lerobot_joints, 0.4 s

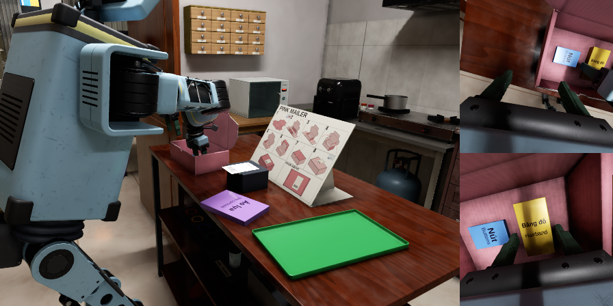R joints 103 -11 -112 58 82 -67 87, 536 90 27, 20 -3 -98, -22 -98 -2, 67. L joints 104 53 -92 103 77 -75 39, 531 271 128, 21 -5 -98, -23 -97 0, 86. Torso joints 455. Base. Camera -310 -872 481, 69 65 -31, 69 -72 2
{"right_j1.pos": 103.1, "right_j2.pos": -10.9, "right_j3.pos": -112.0, "right_j4.pos": 57.8, "right_j5.pos": 82.3, "right_j6.pos": -66.5, "right_j7.pos": 86.6, "right_grip.pos": 61, "left_j1.pos": 103.9, "left_j2.pos": 52.7, "left_j3.pos": -91.7, "left_j4.pos": 103.1, "left_j5.pos": 76.6, "left_j6.pos": -74.5, "left_j7.pos": 39.2, "left_grip.pos": 79, "t1.pos": 455.5, "forward.pos": 0.0, "left.pos": 0.0, "turn_left.pos": 0.0}

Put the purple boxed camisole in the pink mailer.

{"right_j1.pos": 112.6, "right_j2.pos": -4.4, "right_j3.pos": -108.3, "right_j4.pos": 73.2, "right_j5.pos": 85.5, "right_j6.pos": -72.1, "right_j7.pos": 92.1, "right_grip.pos": 61, "left_j1.pos": 103.7, "left_j2.pos": 52.1, "left_j3.pos": -91.9, "left_j4.pos": 104.3, "left_j5.pos": 76.2, "left_j6.pos": -74.9, "left_j7.pos": 41.2, "left_grip.pos": 79, "t1.pos": 456.1, "forward.pos": 0.0, "left.pos": -0.2, "turn_left.pos": 0.0}
